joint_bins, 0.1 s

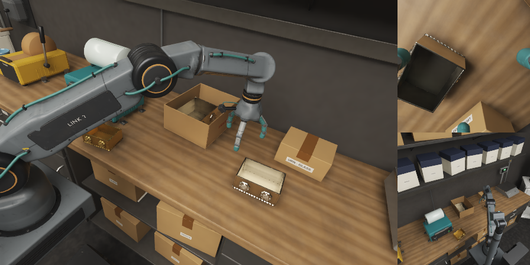R joints 36 57 44 -27 91 -68, 605 -397 1060, 3 -2 -100, 100 8 3, 128, tips 0 -72 146, 62 36 146, -63 36 147. Torso joints 588. Camera -55 -531 1557, 72 33 -61, 49 -87 10

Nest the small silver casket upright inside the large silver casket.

134 134 121 127 131 139 229 128 128 128 128 128 128 128 128 128 128
